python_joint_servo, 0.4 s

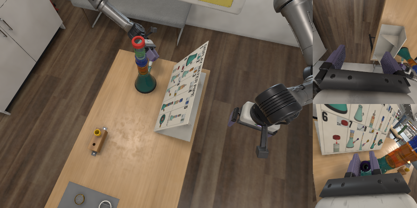R joints 40 68 -115 125 -102 -36 90, 251 -184 134, 54 81 -22, 67 -26 69, 25. L joints 69 41 -51 94 74 -115 44, 561 277 388, 0 0 -100, 0 -100 0, 94. Torso joints 483. Base. Camera 828 97 991, -35 -18 -92, -37 93 -4
right.servo_j([0.690, 1.189, -2.004, 2.186, -1.779, -0.632, 1.573])
right.gripper.move(0.025)
left.servo_j([1.198, 0.715, -0.885, 1.639, 1.295, -2.008, 0.765])
left.gripper.move(0.094)
torso.move(0.483)
base.move(0.000, 0.000, 0.000)

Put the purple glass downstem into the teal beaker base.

right.servo_j([0.695, 1.171, -1.999, 2.153, -1.789, -0.633, 1.601])
right.gripper.move(0.019)
